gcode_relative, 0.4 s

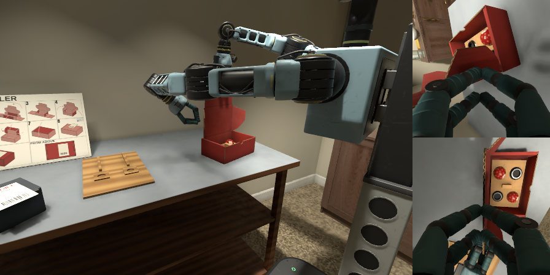R 558 4 319, 10 0 -99, -99 0 -10, 0, tips 19 -6 131, 19 7 131, -19 5 131, -19 -7 131. L 560 151 174, -34 -66 -67, 29 60 -75, 0, tips 18 7 131, 19 -6 131, -19 -8 131, -19 5 131. Base. Camera -123 757 385, 68 -67 -30, -70 -72 2

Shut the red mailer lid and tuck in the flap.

T1 G91 G1 X-13.2 Y0.6 Z-12.9 A0.2 B-1.5 C-0.2 S0.0
T2 M100 (thumb) 0.0 1.0 -0.2
T2 M100 (index) 0.0 -1.0 0.3
